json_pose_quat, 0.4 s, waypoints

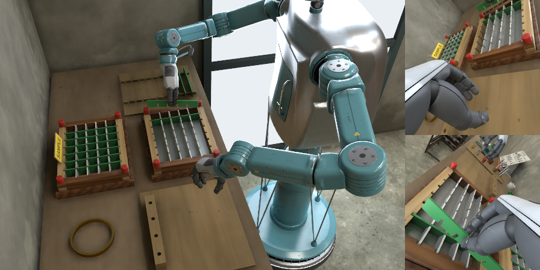R 500 -94 121, 3 2 -100, 4 100 2, 1, tips 15 38 125, 21 55 125, 4 54 126. L 413 333 138, 0 0 -100, -74 68 0, 33, tips 15 -23 124, 21 -71 125, 4 -71 126. Base. Camera 507 1091 1065, -7 -72 -69, -100 10 0
{"right": {"position": [0.500, -0.094, 0.121], "rotation": [0.017, 0.019, 1.000, 0.009], "gripper": 0.001, "thumb": [0.015, 0.038, 0.125], "index": [0.021, 0.055, 0.125], "middle": [0.004, 0.054, 0.126]}, "left": {"position": [0.413, 0.333, 0.138], "rotation": [0.001, 0.402, -0.916, -0.001], "gripper": 0.033, "thumb": [0.015, -0.023, 0.124], "index": [0.021, -0.071, 0.125], "middle": [0.004, -0.071, 0.126]}, "base": [0.000, 0.000, 0.000]}

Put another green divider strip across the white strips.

{"right": {"position": [0.491, -0.045, 0.108], "rotation": [0.019, -0.080, 0.997, 0.011], "gripper": 0.000, "thumb": [0.015, 0.041, 0.124], "index": [0.021, 0.054, 0.126], "middle": [0.004, 0.053, 0.125]}, "left": {"gripper": 0.034}}
